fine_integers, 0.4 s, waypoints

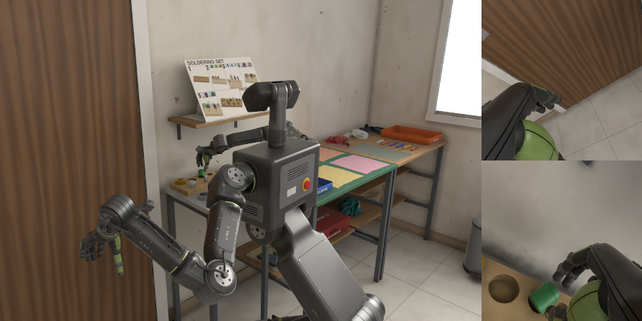R 641 -226 85, 27 -8 -96, 93 -23 28, 32, tips 15 23 125, 25 71 126, 6 70 125, -10 40 66, -21 39 60. L 156 570 124, 0 0 -100, -100 0 0, 96, tips 15 12 123, 21 -106 124, 4 -106 125, -13 -107 122, -28 -104 102. Base. Camera -716 1004 711, 63 -71 -31, -75 -67 0
64063,-22560,8537,22872,17858,2475,3195,1506,2342,12472,2466,7064,12567,608,7011,12547,-980,4030,6595,-2139,3935,5989,15638,56952,12405,22205,-22205,24,9600,1502,1196,12309,2112,-10563,12425,398,-10617,12531,-1256,-10692,12153,-2814,-10436,10223,0,0,0

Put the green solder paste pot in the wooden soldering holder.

64068,-22538,8527,22876,17856,2475,5155,1499,1347,12449,2340,8054,12562,610,8003,12544,-996,3976,6560,-2083,3952,5989,15631,56951,12409,22213,-22214,14,9600,1500,1195,12310,2112,-10562,12425,398,-10616,12531,-1257,-10692,12153,-2815,-10435,10223,0,-4,-1
